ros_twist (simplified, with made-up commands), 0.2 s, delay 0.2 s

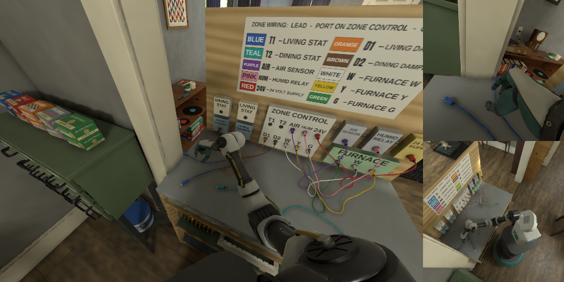R 563 -198 930, 4 44 -90, 94 30 19, 17, tips 15 24 124, 15 70 125, 7 43 74, -10 40 66, -22 39 60. Base. Head -25 39. Camera 83 -40 1474, 69 -32 -65, -42 -91 1

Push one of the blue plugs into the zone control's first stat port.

twist: {linear: {x: -0.075, y: 0.103, z: -0.045}, angular: {x: 0.46, y: 0.38, z: -0.10}}
gripper: {position: 0.017}
thumb: {thumb_x: 0.000, thumb_y: 0.000, thumb_z: 0.000}
index: {index_x: 0.000, index_y: 0.000, index_z: 0.000}
middle: {middle_x: 0.000, middle_y: 0.000, middle_z: 0.000}
ring: {ring_x: 0.000, ring_y: 0.000, ring_z: 0.000}
little: {little_x: 0.000, little_y: 0.000, little_z: 0.000}
cmd_vel: {linear: {x: 0.000, y: 0.000}, angular: {z: 0.00}}
head: {pan: 0.00, tilt: 0.00}
